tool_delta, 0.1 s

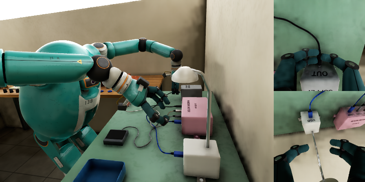R 68 240 483, 76 65 6, 10 -21 97, 50, tips 0 -34 131, 12 33 132, -12 33 132. L 207 396 1045, -4 100 1, 31 0 95, 3, tips 0 11 128, 12 -9 130, -12 -10 130. Base. Camera 434, -3 32 95, 100 9 0

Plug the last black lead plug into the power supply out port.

R500500500t500499500i500501500m500500500 L491501499500499500497t500482488i500515491m500517490 B500500500
